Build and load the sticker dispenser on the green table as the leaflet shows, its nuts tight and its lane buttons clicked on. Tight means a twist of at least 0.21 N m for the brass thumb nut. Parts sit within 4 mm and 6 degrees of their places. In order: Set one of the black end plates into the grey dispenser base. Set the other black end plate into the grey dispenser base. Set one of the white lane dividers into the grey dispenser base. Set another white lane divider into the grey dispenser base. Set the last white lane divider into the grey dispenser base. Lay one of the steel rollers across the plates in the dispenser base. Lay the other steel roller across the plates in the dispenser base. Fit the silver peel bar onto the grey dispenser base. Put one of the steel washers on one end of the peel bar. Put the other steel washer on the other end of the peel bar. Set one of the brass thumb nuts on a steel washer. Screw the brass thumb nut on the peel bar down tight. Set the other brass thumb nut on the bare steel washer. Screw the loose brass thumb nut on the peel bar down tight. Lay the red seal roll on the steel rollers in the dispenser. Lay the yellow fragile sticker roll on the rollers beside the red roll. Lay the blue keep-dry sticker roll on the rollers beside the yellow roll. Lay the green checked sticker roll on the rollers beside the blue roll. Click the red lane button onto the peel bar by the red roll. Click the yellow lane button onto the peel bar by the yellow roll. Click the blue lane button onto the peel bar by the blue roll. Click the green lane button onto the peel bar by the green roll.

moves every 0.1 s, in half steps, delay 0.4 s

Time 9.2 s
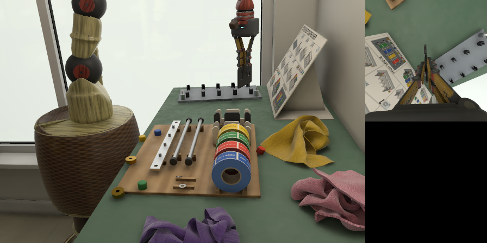C521 R552575579499600500416500555005e455465566

R520522571502466498500
R512526541502480498500
R505526516502492498500
R498516500
hold
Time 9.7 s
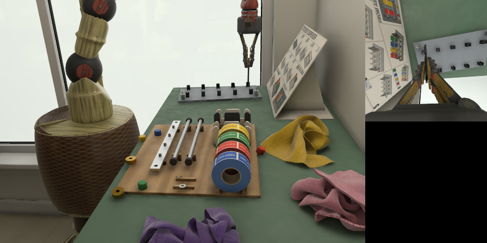C521 R561577608499600500401499512005e466474579

hold
hold
hold
R498496500
hold
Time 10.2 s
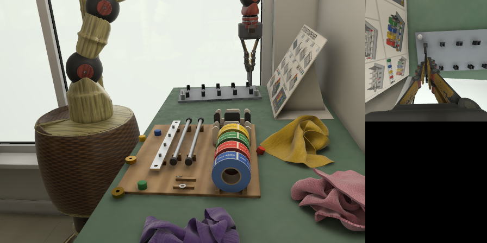C521 R562582612499600501400499505005e468475580

R496494498
hold
hold
hold
hold
hold
